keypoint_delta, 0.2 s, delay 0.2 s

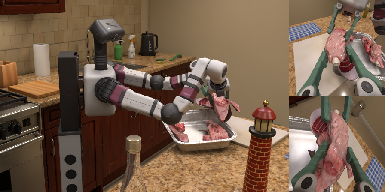R 337 432 1408, 22 76 61, 97 -23 -6, 50. L 322 434 1500, 21 40 -89, -91 -27 -33, 50. Camera 590, 1 29 96, 100 -2 0

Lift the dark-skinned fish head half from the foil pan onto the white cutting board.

R563502566495510481484511495 L534518552539486499522482507
